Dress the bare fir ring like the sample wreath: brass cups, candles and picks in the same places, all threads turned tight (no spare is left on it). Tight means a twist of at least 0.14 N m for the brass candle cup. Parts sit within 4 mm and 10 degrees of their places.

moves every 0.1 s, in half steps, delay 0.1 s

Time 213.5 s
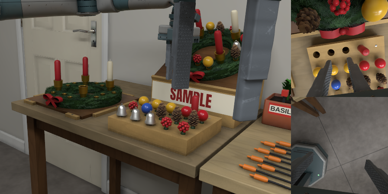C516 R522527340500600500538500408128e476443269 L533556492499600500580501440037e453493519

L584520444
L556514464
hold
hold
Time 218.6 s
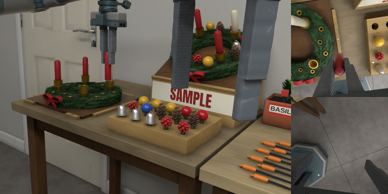C516 R522527340500600500538500408128e476443269 L465546519500600500581500441022e385491555

L386498545
L415498534
L450498519
hold
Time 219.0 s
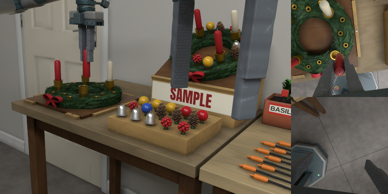C516 R521527340500600500538500408128e476443269 L448546525500600500581500441022e371494556

L490498502
hold
hold
L498530499
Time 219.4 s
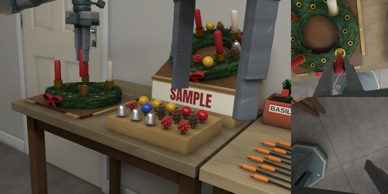C516 R522527340500600500538500408128e476443269 L445546526500600500581500441022e368494556

L501558498
L501574498
L499570497
L499556497
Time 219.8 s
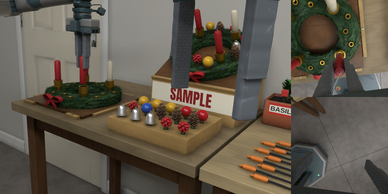C516 R522527340500600500538500408128e476443269 L446555526499600500581501441022e367497556

L499544497
L496528498
L498514499
hold
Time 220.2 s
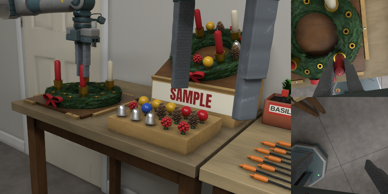C516 R522527340500600500538500408128e476443269 L446560526500600500581500441022e367499556

hold
hold
L498502499500500500512
hold
hold
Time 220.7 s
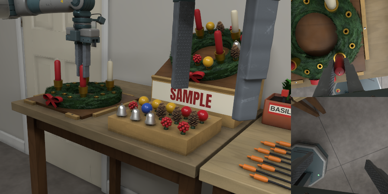C516 R522527340500600500538500408128e476443269 L446561526500600500581500441035e367499556

hold
L498494499
L498480499
L498458499e504484500
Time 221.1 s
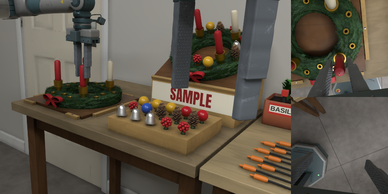C516 R522527340500600500538500408128e476443269 L446560526500600500581500441034e367499556

L498420499e504470500
L502388495
L513386480500494500500
L530406457500488500510
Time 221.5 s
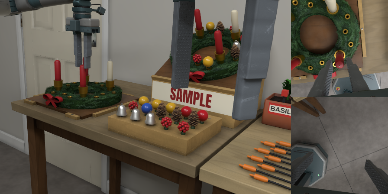C516 R522527340500600500538500408128e476443269 L446549526500600500581500441034e367495556

L552458429500476500500
L568506406500464500500
L579540391500454500500e627490487
L585558384500450500500
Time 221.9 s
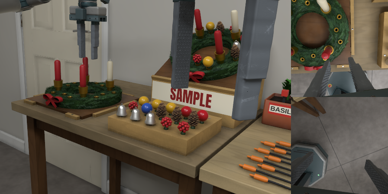C516 R522527340500600500538500408128e476443269 L454543516500600500588500452044e378491556

L585562383498448499500
L586566381498448499500
L586566381499446497500
L586566381499448497500e645516446
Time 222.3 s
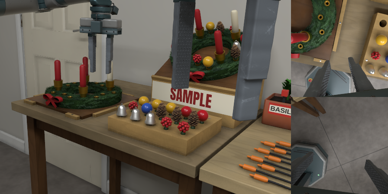C516 R522527340500600500538500408128e476443269 L469554496499600500598501481044e405492551

L585564384499448497500
L582562390499454497500
L566552407498464499500
L551538431
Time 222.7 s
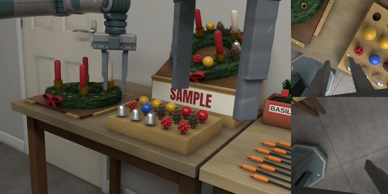C516 R522527340500600500538500408128e476443269 L481562481500600500600500504044e421494545

L530522458
L513510480501496498500
hold
hold
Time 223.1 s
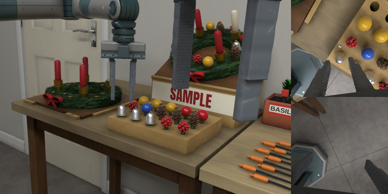C516 R522527340500600500538500408128e476443269 L486566474500600500599500511044e431496539

hold
hold
L497510501498500499500
L497522503
L497542503
